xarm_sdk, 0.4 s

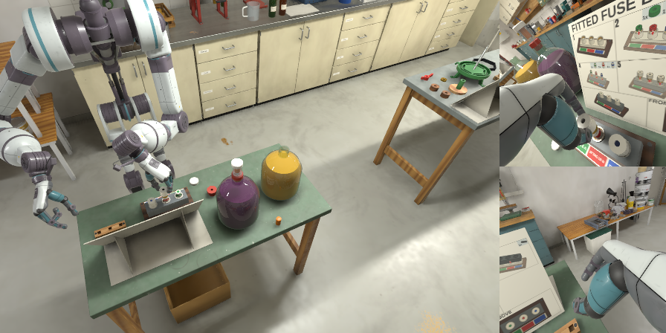R 543 -344 164, 46 47 -75, 72 -70 0, 24, tips 21 27 153, 22 89 155, 8 54 93. L 544 31 143, 1 0 -100, -65 -76 -1, 15, tips 21 -33 153, 23 -81 155, 9 -55 79. Base. Camera 1442 -16 1185, -60 31 -74, 45 89 1
right.set_servo_cartesian([542.6, -344.3, 164.2, 179.7, -41.2, 46.0])
right.set_gripper_position(171)
right.move_thumb(21.0, 27.4, 153.2)
right.move_index(22.2, 89.4, 154.8)
right.move_middle(8.3, 54.1, 92.5)
left.set_servo_cartesian([543.8, 31.1, 143.5, -179.4, -0.2, -40.5])
left.set_gripper_position(105)
left.move_thumb(21.5, -33.2, 153.1)
left.move_index(23.1, -81.4, 155.0)
left.move_middle(8.9, -55.1, 79.4)
base.move(0.0, 0.0, 0.0)

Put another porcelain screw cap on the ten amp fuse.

right.set_servo_cartesian([542.5, -344.9, 164.2, 179.7, -41.3, 46.0])
right.set_gripper_position(174)
right.move_thumb(20.7, 26.8, 153.1)
right.move_index(22.0, 89.1, 154.8)
right.move_middle(8.3, 54.2, 92.8)
left.set_servo_cartesian([539.2, 30.2, 127.0, -176.7, -0.7, -40.6])
left.set_gripper_position(1)
left.move_thumb(23.2, -49.8, 149.1)
left.move_index(25.5, -65.1, 150.8)
left.move_middle(8.9, -54.7, 79.6)
base.move(-0.1, 0.1, 0.0)
